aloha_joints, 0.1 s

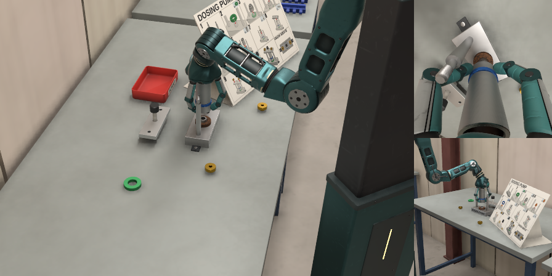R joints -34 7 102 -27 -78 -139, 427 175 96, 0 0 -100, -99 16 0, 38, tips 0 -27 152, 24 14 152, -23 14 152. Torso joints 827. Base. Camera -834 789 1075, 70 -35 -62, -44 -90 1
[-0.591, 0.114, 1.785, -0.466, -1.369, -2.419, 0.26, 0.000, -0.027, 0.152, 0.024, 0.014, 0.152, -0.023, 0.014, 0.152, 0.827, 0.000, 0.000, 0.000]

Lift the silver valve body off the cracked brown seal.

[-0.591, 0.154, 1.921, -0.455, -1.527, -2.499, 0.16, 0.000, -0.014, 0.146, 0.004, 0.003, 0.142, -0.004, 0.003, 0.143, 0.827, 0.000, 0.000, 0.000]
